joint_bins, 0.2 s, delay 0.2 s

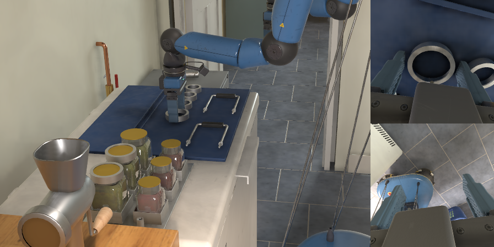R joints 18 15 88 0 -103 -18, 506 -352 85, 0 0 -100, 0 -100 0, 94. L joints 12 7 88 0 -95 15, 473 299 27, 0 0 -100, 45 -89 0, 84. Torso joints 799. Base. Camera -558 1522 677, 58 -71 -40, -79 -62 -5

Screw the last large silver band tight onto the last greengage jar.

128 128 128 128 128 128 255 128 128 128 128 128 128 161 128 128 128 128
